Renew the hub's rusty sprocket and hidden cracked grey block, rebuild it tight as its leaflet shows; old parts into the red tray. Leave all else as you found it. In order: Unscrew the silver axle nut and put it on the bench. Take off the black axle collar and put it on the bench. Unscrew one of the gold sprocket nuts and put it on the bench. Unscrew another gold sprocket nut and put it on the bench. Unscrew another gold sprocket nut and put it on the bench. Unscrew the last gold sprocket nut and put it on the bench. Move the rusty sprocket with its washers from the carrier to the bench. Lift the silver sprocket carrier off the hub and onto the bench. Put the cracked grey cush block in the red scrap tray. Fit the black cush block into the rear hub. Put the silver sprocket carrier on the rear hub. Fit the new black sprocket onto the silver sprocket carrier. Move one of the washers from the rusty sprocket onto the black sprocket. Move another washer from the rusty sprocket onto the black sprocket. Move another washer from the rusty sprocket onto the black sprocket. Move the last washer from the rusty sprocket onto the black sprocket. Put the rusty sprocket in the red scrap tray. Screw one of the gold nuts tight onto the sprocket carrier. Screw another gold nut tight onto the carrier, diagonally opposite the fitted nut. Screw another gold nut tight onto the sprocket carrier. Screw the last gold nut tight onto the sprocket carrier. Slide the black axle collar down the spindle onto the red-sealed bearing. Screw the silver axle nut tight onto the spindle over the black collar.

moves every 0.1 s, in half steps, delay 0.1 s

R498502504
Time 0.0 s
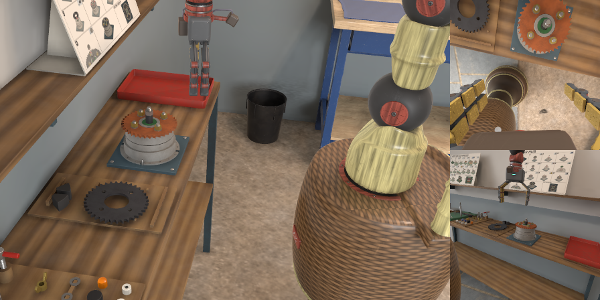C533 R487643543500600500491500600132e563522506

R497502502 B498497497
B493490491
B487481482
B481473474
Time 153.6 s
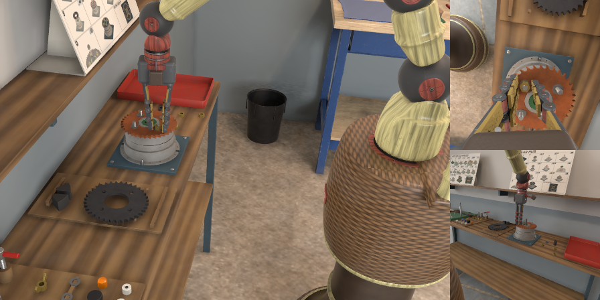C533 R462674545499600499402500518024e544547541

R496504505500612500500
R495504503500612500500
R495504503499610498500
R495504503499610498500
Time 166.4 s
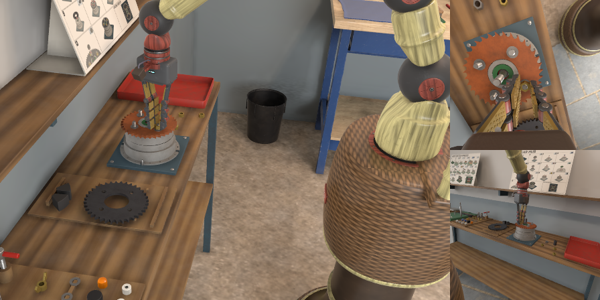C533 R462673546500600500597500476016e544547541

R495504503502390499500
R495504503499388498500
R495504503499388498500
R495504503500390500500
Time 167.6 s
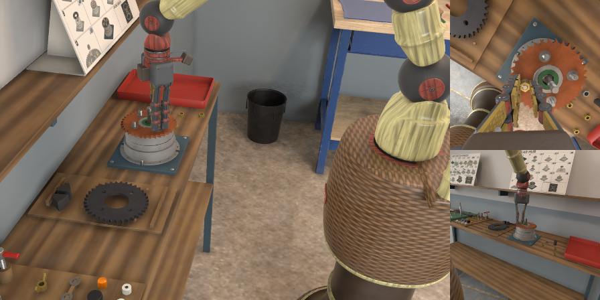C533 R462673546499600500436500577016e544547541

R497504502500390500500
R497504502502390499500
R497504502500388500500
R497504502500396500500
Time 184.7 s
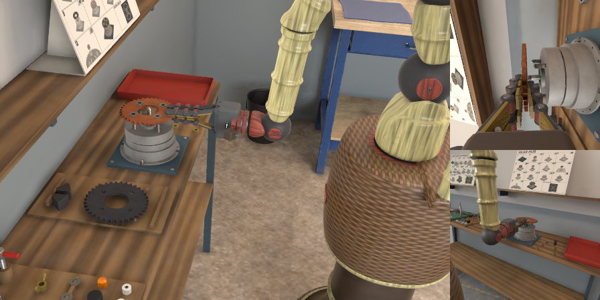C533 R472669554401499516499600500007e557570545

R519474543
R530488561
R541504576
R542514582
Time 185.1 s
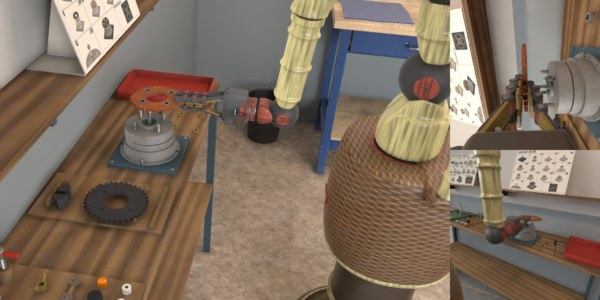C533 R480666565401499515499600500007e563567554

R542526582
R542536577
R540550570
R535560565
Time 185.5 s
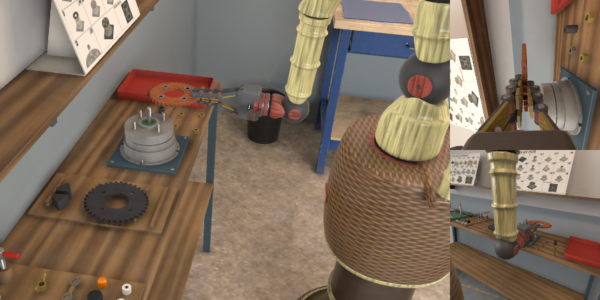C533 R490673581401499515499600500007e568574569

R532570560
R529576552
R523576542
R515570533
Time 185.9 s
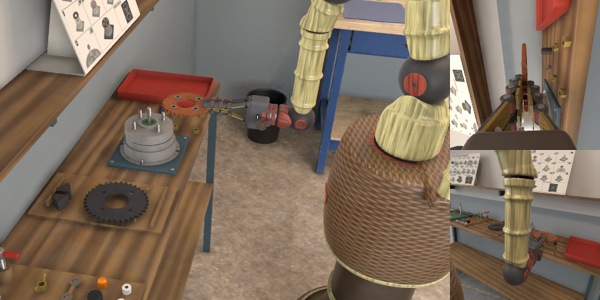C533 R498691593401498515498600500007e570589582

R510562520
R504552511
R500538504
R499528503
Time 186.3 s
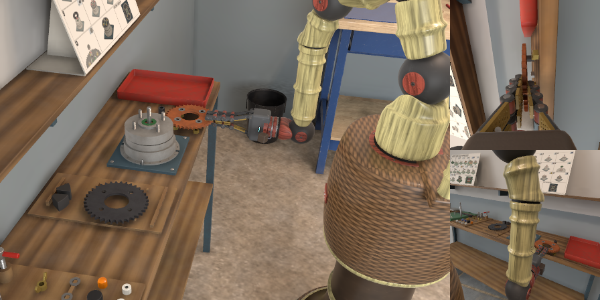C533 R499700595401499516498600499007e569600586

R497518502
R497512502
R497510502
R498510504
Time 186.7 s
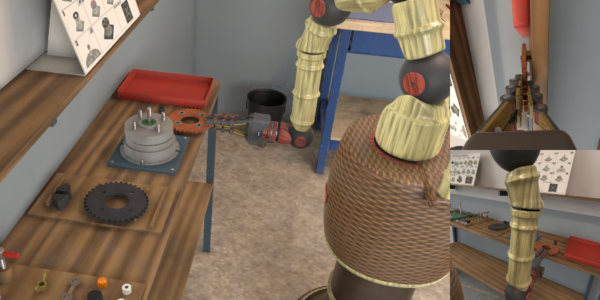C533 R499702595401497516497600500007e569603586

hold
hold
R499504505500500500500
hold
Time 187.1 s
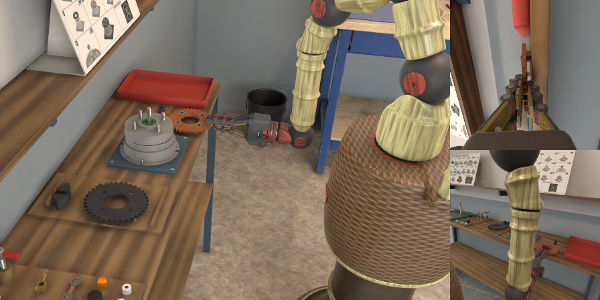C533 R499702595401498516498600500007e569603586

hold
hold
R500502504500500500500
hold
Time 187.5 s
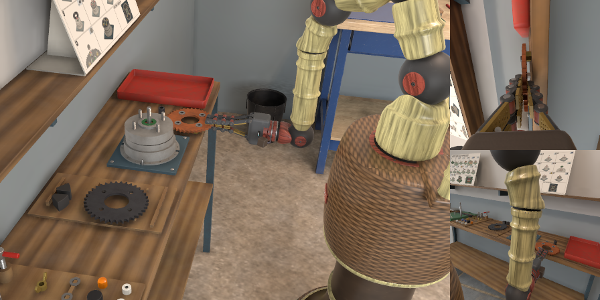C533 R499702596401498516498600500007e570602587

hold
hold
hold
R500502504500500500500
hold
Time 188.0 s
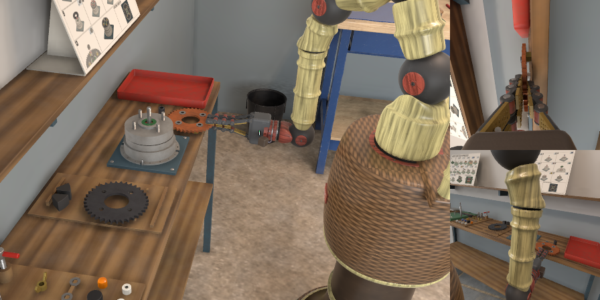C533 R500701596401499516499600500007e570602587

hold
R497504502
R497506502500500500513
hold
hold
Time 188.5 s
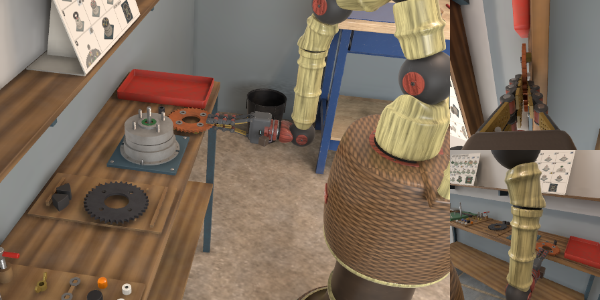C533 R500701596401499516499600500007e570602587

hold
hold
hold
hold
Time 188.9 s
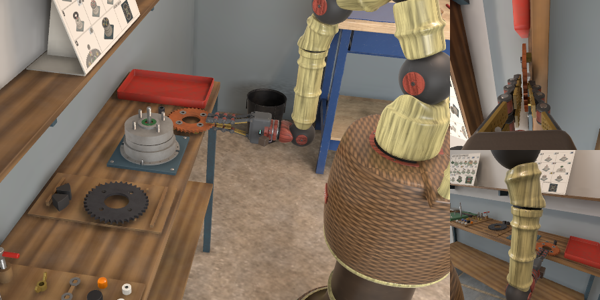C533 R500701596401499516499600500019e570602587

hold
hold
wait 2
R503508498499500503500
R510512494499500503540
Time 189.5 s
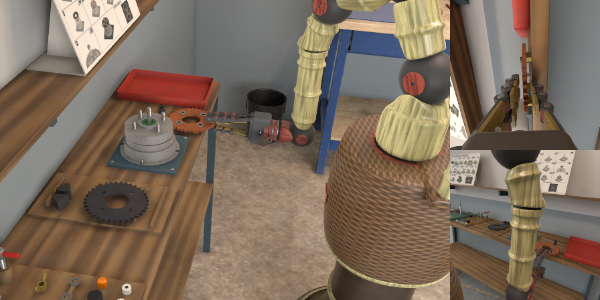C533 R500702596401498516498600500020e570602587

R522506489501500497540
R529490487505500490540
R521470480512502474540
R506454471522502459540
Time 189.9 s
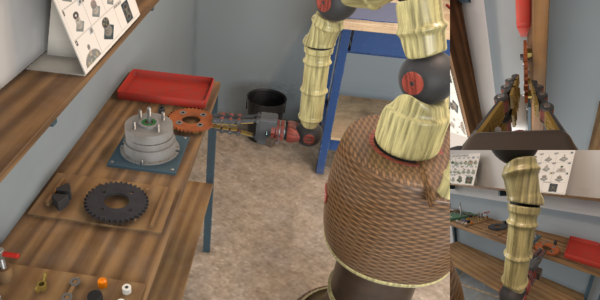C533 R506699592402507517508600505022e573593585

R492444463531506451540
R486446462538510447540
R476446461542506442536
R466444462541498436500
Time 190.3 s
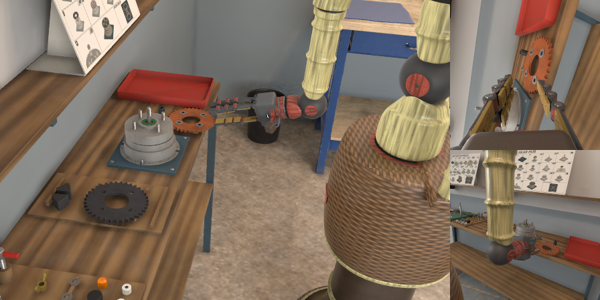C533 R503686583412538528546584529054e574560562

R450446460535484434500
R435450458526472435500
R420454457520460437500
R413452457517448439500
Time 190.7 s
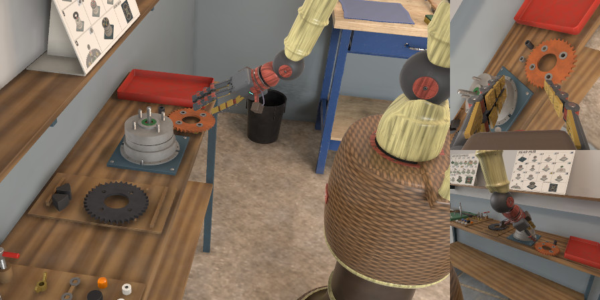C533 R491675575433569527569546556072e579538545

R430460484511454444500
R413426492510454459500
R439470469500452458500
R456488485497460455500
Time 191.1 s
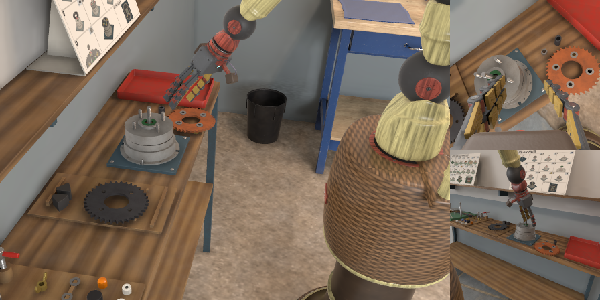C533 R475664566455588514560518578072e573532543

R441490472501450451500
R417470471502444450500
R418486465500446449500
R431496471498456462500
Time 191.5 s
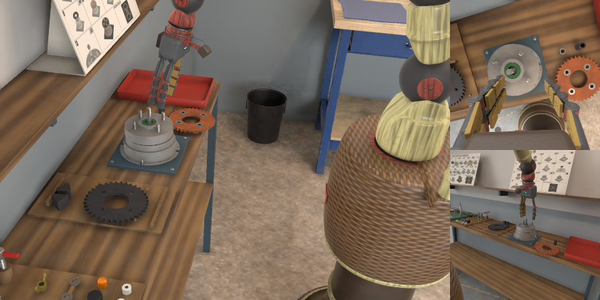C533 R461660558488599502528501596072e553541544

R454500481499472475500
R477500493499484487500
R491500501e495480468
hold
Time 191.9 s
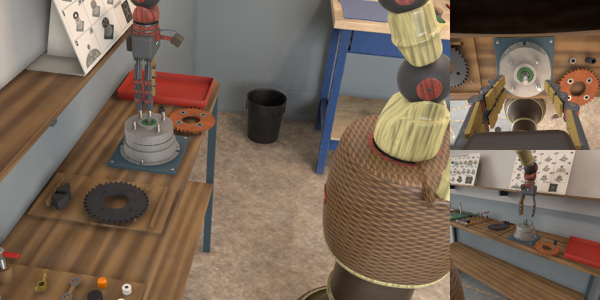C533 R455660555500600501514499599072e544546544

hold
hold
hold
R494504501
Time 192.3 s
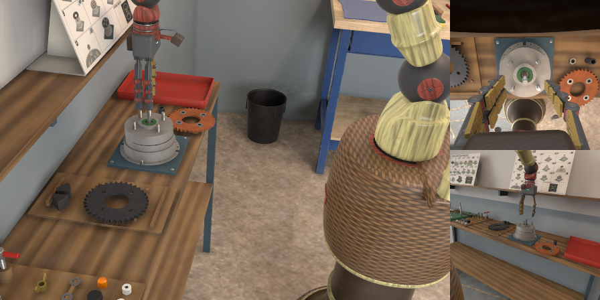C533 R455660555500600500514499599072e543546545

R494504501
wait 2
R495506503
R495512503
R497522502
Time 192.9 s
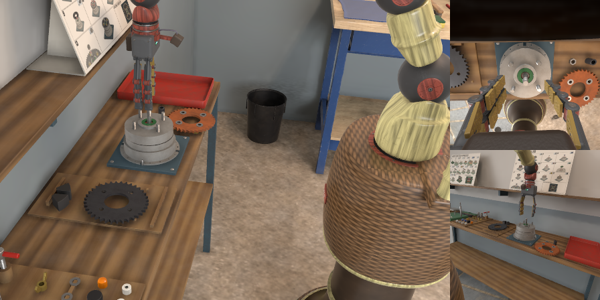C533 R455660555500600501514499599072e543547545

R497538502
R498550504499500498500
R498552504
R497546502
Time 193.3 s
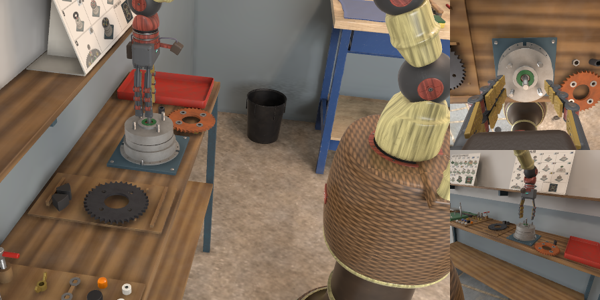C533 R455669555501600500514500599072e540550545

R497540502
R497534502
R497526502
R497518502
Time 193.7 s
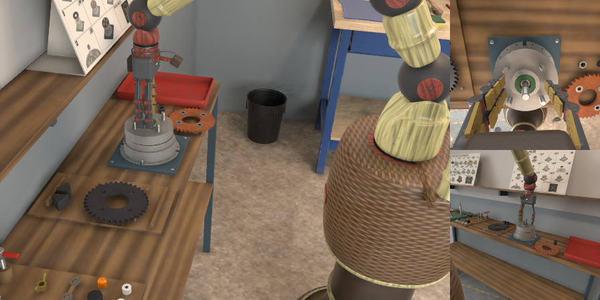C533 R455675555501600500514500599072e538553546

hold
hold
R497504502500500500473
hold
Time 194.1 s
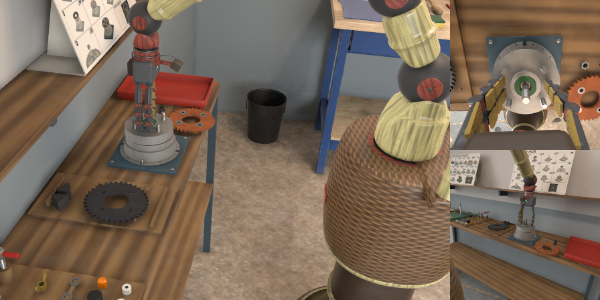C533 R455677555500600500514500599072e538553546

hold
hold
hold
hold
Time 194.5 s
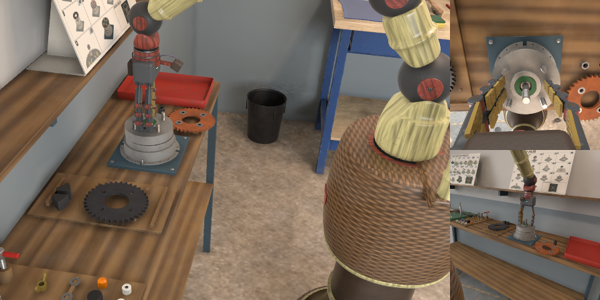C533 R455677555500600500514500599068e538553546

hold
hold
hold
hold
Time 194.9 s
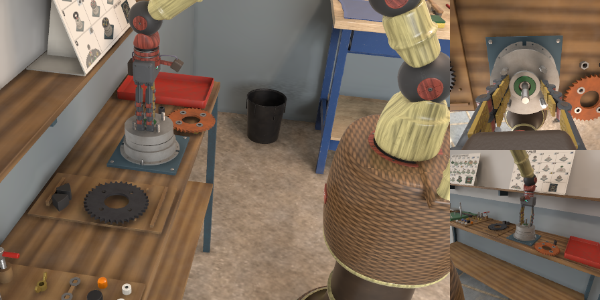C533 R455677555500600500514500599057e538553546

hold
hold
R497498502
R497492502
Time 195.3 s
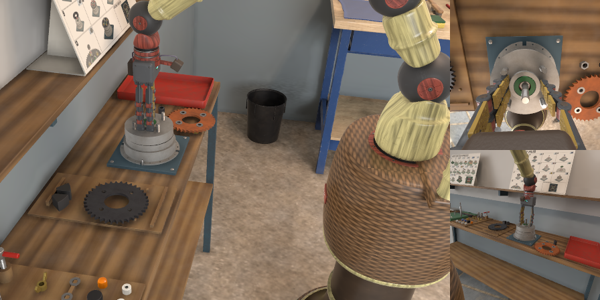C533 R455677555500600500514500599056e538553546

R495478503
R495462503
R497450502
R497444502
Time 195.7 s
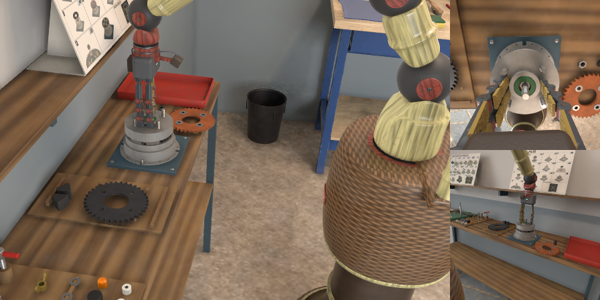C533 R455671555500600500514500599056e540550545

R495432503
R493426500
R490432487
R489448469
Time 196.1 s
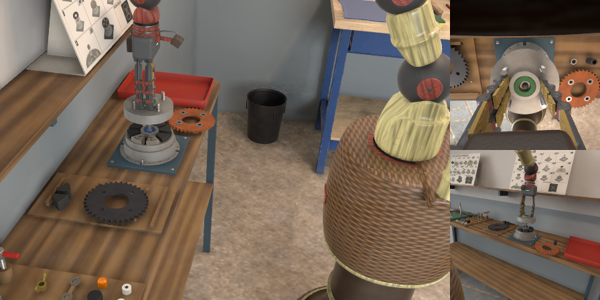C533 R455657555500600500514500599056e545544544

R483468438
R477486411
R473504393
R472514388
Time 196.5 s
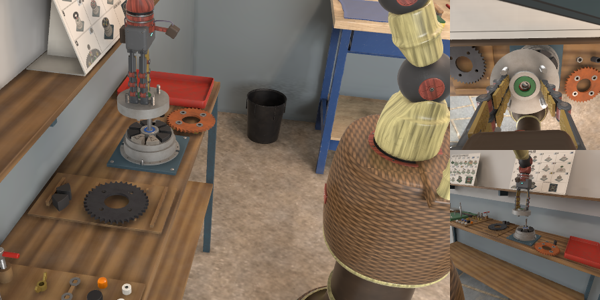C533 R451651539500600501514499599056e543544536

R476524391497502499500
R477530392
R477534392
R477538392
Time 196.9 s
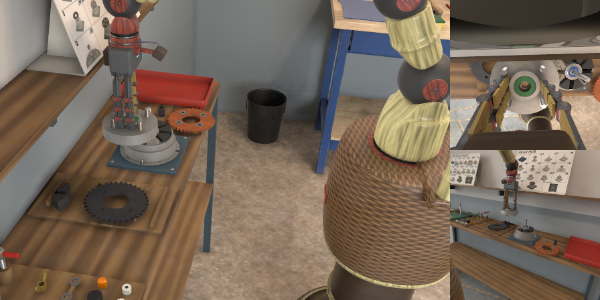C533 R446658511501600500515500599056e539548525

R475538392
R475536392
R476536391
R477536392498502501500
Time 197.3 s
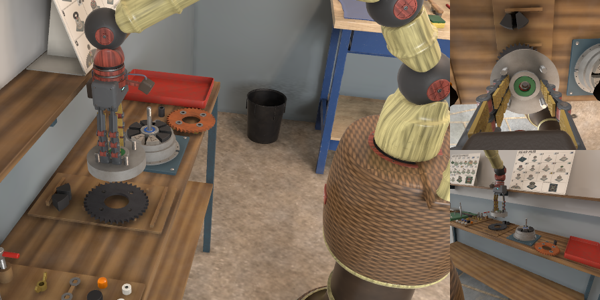C533 R441665490501600500515499599056e533556513

R477538392
R477538395
R478538401
R481538411
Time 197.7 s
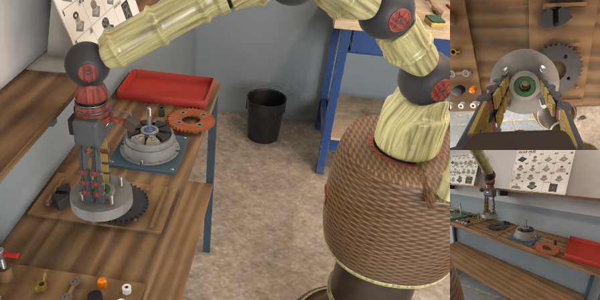C533 R437673466501600501516499599056e527567501

R486544438
R490546468
R496546493
R498542504
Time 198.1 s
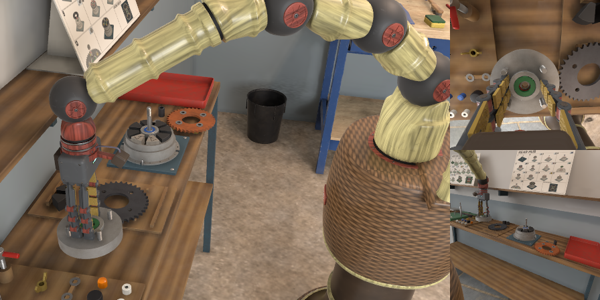C533 R434684453501600500516500599056e524576495

R499534505
R498524504
R497512502
R498506504
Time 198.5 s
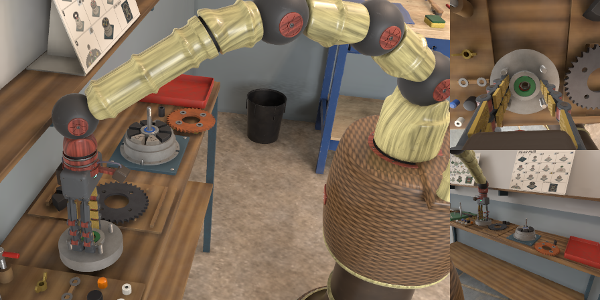C533 R434690453500600500516500599056e523579495

R499502505
hold
hold
hold
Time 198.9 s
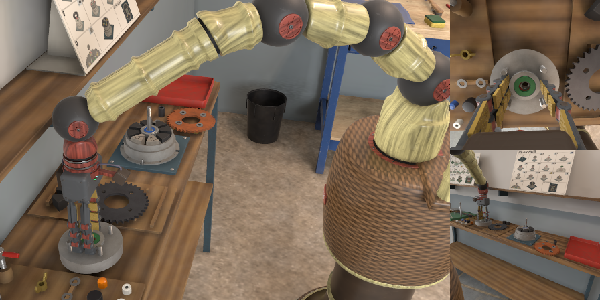C533 R434690454500600500516500599056e523579495

R498506504499500498513
hold
hold
hold
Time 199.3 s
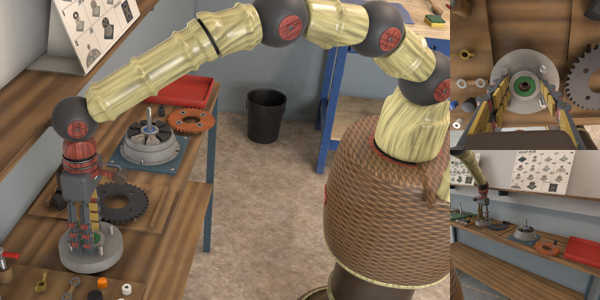C533 R434690454501600500516500599056e522580495

hold
hold
hold
hold
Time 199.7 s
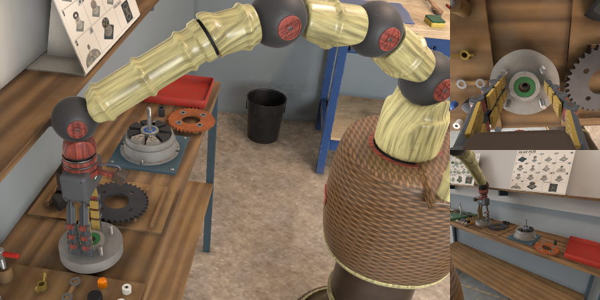C533 R434690454501600500516500599070e522580495

R499502503
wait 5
R502504503
R503502505
R500502504
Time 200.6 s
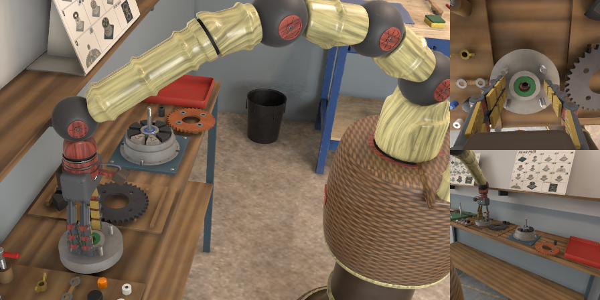C533 R435690454501600500516500599070e523579495

hold
hold
R498496504
R499486505500500500519
